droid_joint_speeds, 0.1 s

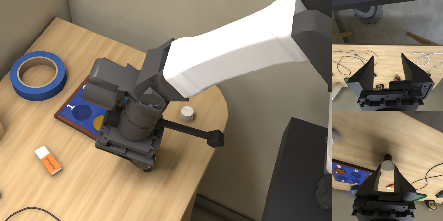R joints 7 17 116 32 90 -1, 396 -261 41, 25 3 -97, -13 99 -1, 37. L joints -1 5 96 80 89 -1, 309 301 194, 0 -2 -100, 0 100 -2, 75. Camera 261 104 790, 15 -53 -84, -94 -34 5

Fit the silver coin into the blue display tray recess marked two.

[-0.20, 0.01, -0.29, 0.00, 0.00, 0.00, 0.52, 0.00, 0.00, 0.00, 0.00, 0.00, 0.00, 0.00]
